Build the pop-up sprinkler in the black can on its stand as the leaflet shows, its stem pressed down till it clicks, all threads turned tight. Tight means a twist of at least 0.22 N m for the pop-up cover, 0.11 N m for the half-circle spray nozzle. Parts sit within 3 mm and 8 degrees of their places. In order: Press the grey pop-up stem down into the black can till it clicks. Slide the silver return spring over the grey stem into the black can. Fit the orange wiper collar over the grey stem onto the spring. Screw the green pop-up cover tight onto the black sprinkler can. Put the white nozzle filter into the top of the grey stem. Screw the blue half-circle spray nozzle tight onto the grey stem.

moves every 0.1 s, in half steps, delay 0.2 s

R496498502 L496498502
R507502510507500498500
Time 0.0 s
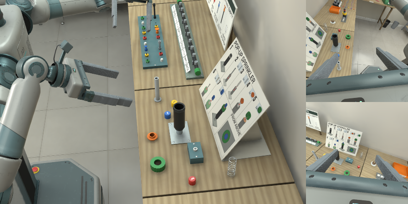C542 R466698485581551527533498405128e379720413 L465728609497558419407469481128e422746707

R522508527516502495500
R542520550528502493500
R559528575536502492500
R564538594539502495500e557542518
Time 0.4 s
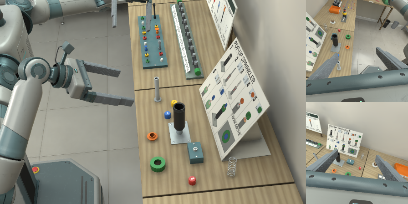C542 R468699487582549529532502405128e380722413 L465727609497558419407469481128e422746707

R565542610540500497500 L499498502
R558546622536498499500
R552548630529496502500
R543552631522496504500
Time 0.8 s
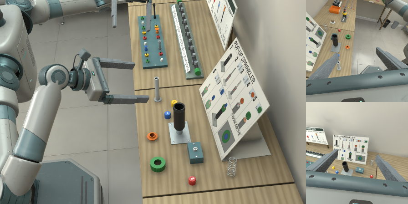C542 R479705501584540538531522408128e388728415 L465727609497558419407469481128e422746707

R535552632515496507496
R528554632511496508500
R522556633506496509489
R518560632502496511500
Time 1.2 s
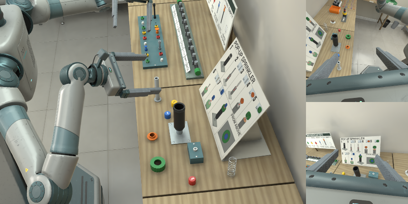C542 R487714522582537544532534412124e411742428 L466728609497558419407469481128e422746707

R513562631497494510490
R510564628494492511500
R507564629490492510489e581528615
R503566628487492510500e576522615
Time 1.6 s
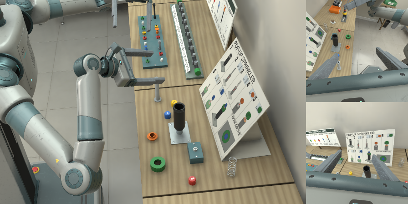C542 R490724543578541547532537413103e430751446 L465727609497558419407469481128e422746707

R501568627484490511489
R498572624483488509500
R495574622478486509490
R492578620477484507500
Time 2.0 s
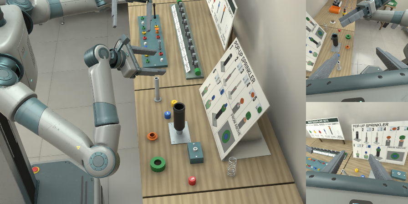C542 R492736564573549547535533412081e443755464 L465728609497558419407469481128e422746707

R489582617475480506491
R488588612473476502500
R484596603472470501500
R485598586472466497500
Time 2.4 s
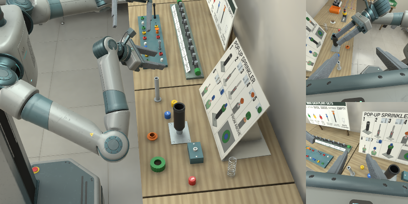C542 R491749584566559546542523412062e450758482 L465727609497558419407469481128e422746707

R485598566474462491500
R488588539480464487500
R489572514485468486500e478522466
R493548500491476488500
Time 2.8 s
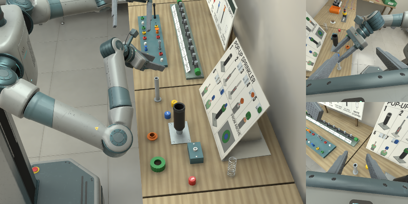C542 R489765598559565548558508419062e452762492 L465728610497558418407469482128e422746707

R495524496
hold
hold
hold
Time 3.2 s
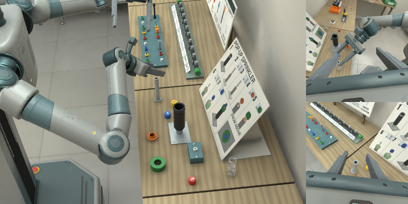C542 R489773599557564552568500427062e449765487 L465727609497558418407469482128e422746707

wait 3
R497496498
R495496496
hold
hold
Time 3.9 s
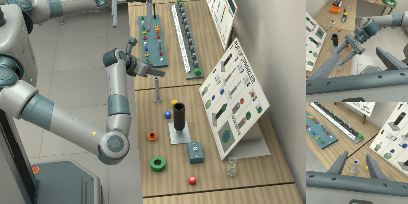C542 R489773599556564552568500427062e448765487 L465727609497558418407469482128e422746707

hold
R498500499500500500486
R498514499
R500530497500500500486
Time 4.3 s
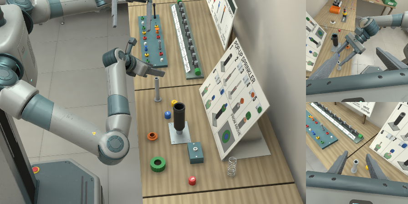C542 R488773599556564552568500427059e448765487 L465727609497558418407469482128e422746707

R498544496
R498550496
R498548496
R498542499
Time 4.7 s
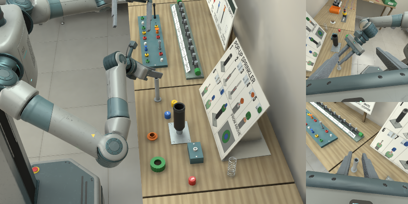C542 R488778599556564552568500427034e447767486 L465727609497558418407469482128e422746707

R498526499
hold
hold
hold
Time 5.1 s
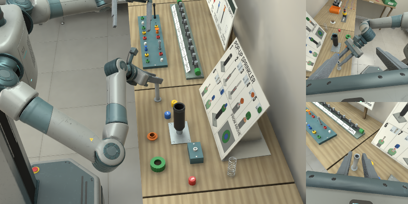C542 R488785599556564552568500427034e444772485 L465727609497558418407469482128e422746707

R498498499500500500467
hold
hold
hold
R498494499
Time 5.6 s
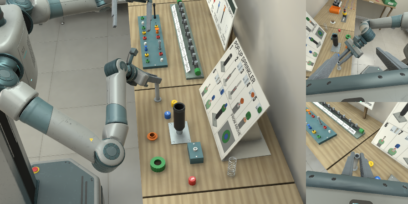C542 R488785599556564552568500427018e444772485 L465727609497558418407469482128e422746707

R500476497500504500500
R503454490500508500500
R511424473500516500500
R519404452500520500500e531444496
R528394431500524500500e529434482
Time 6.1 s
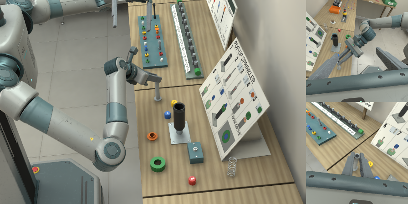C542 R489782598557564552567500426018e445771485 L465727609497558418407469482128e422746707

R534394415500524500500e524428468
R539398406500524500500
R541402400500522500500
R542406396500522500500
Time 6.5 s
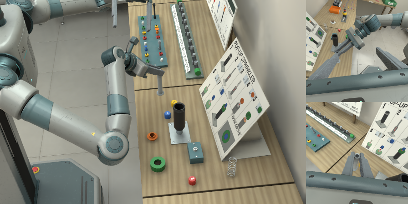C542 R493767589563564544558500418018e449761483 L465727610497558418407469482128e422746707

R544412393500522500500
R544418390500524500500
R546426384500526500500
R546440384500528500500
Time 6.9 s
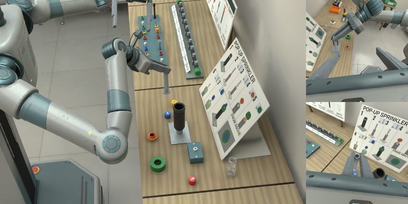C542 R500751573568564537547500412018e450751475 L465727609497558418407469482128e422746707

R546458387498530499500
R535486411498530499500
R523508440498526499500
R510516470500518500500
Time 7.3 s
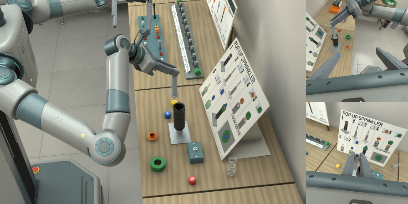C542 R507741554572564526534501406018e448744466 L465727609497558418407469482128e422746707

hold
R498502496
hold
hold
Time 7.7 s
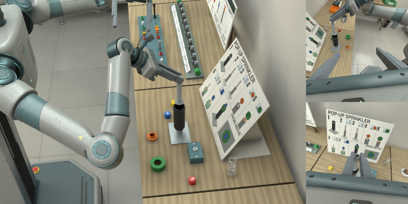C542 R511743546575564517522500402018e447744464 L465728609497558419407469481128e422746707

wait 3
R497498500
hold
hold
R496510502
R496522502
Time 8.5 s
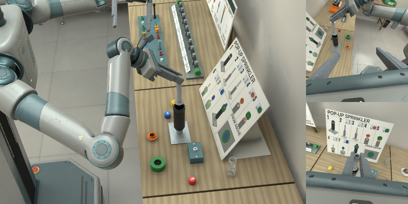C542 R511743546575564517522500402018e447744464 L465727609497558419407469482128e422746707

R496534502
R496540499
R497546498
R497556498
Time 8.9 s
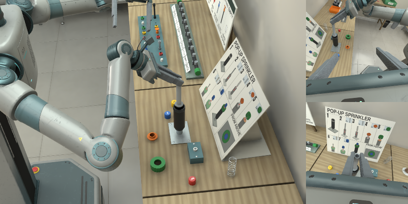C542 R510747547575564517522500402018e446746464 L465727609497558418407469482128e422746707

R497572500
R497582500e472546484
R497584500
R497580500
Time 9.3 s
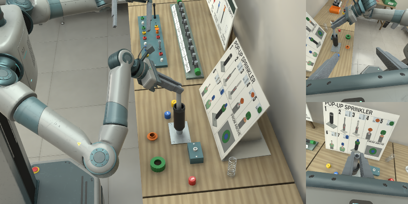C542 R510756546575564517522500402018e443752463 L465727609497558419407469482128e422746707

R497566500
R498552499
R497540500
R498534499
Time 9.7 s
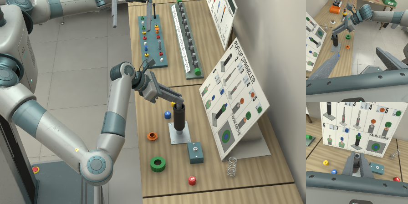C542 R510769547575564517522500402018e438759461 L465727609497558419407469481128e422746707

R497530500
R497538500500500500500
R500540500
hold
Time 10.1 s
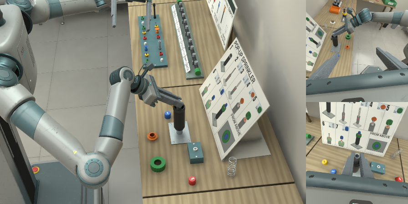C542 R510772546576563517522500402018e436762460 L465727609497558418407469482128e422746707

hold
hold
R499526502498498509500
R499516502
R499506502
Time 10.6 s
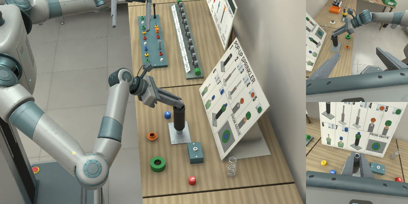C542 R510772546578561517521500402018e435763460 L465727609497558418407469482128e422746707

R496498502
R496496502
hold
hold
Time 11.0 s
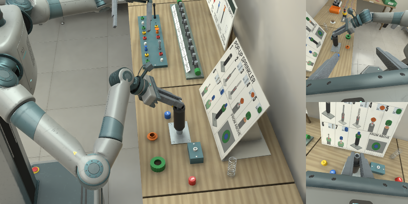C542 R510772546577562517521500402018e436762460 L465728609497558419407469482128e423746707

hold
hold
R496496502500498503515
hold
hold
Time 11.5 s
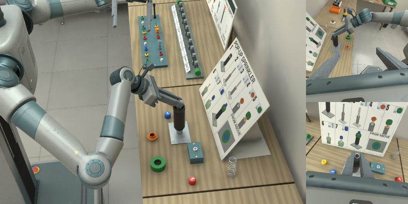C542 R510772546576563517521500402018e436762460 L465727609497558419407469481128e422746707

R498500499499500502500
hold
hold
R498498499
